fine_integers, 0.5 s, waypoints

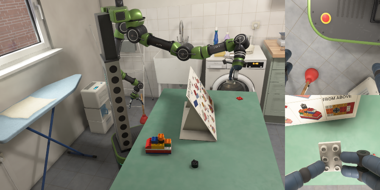R 480 -769 1072, -17 9 -98, 56 83 -2, 21, tips 0 -19 129, 12 19 130, -12 19 130. L 103 219 522, 4 0 -100, -100 0 -4, 126, tips 0 75 145, 12 -74 147, -12 -74 147. Base. Camera -343 -1733 1627, 23 86 -44, 94 -31 -11
47972,-76854,107241,-8624,-28252,-480,2111,0,-1899,12878,1151,1921,13035,-1152,1923,13039,10345,21932,52188,-22004,22090,-454,12610,0,7516,14544,1151,-7404,14656,-1152,-7404,14656,0,0,0

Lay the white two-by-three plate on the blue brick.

31863,-85985,117208,-11265,-27544,-1266,637,0,-1506,12712,1152,1610,12925,-1152,1615,12932,10355,21946,52186,-22009,22096,-451,12610,0,7519,14542,1151,-7410,14652,-1152,-7410,14652,6,-5,4
